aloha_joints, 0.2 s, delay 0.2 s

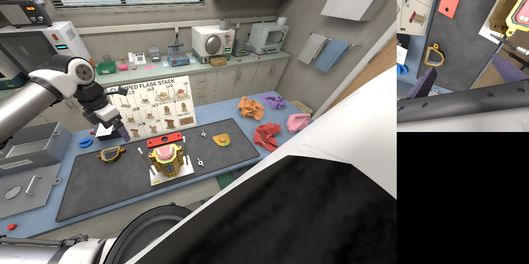R joints -61 105 75 110 70 99 14, 677 27 245, 0 0 -100, -91 -41 1, 109. Torso joints 672. Base. Camera 235 -44 611, 55 -37 -75, -56 -83 0
[-1.073, 1.829, 1.305, 1.925, 1.227, 1.721, 0.237, 0.99, 0.672, 0.000, 0.000, 0.000]

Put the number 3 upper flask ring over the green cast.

[-1.061, 1.743, 1.464, 1.773, 1.373, 1.638, 0.413, 1.00, 0.670, 0.000, 0.000, 0.000]
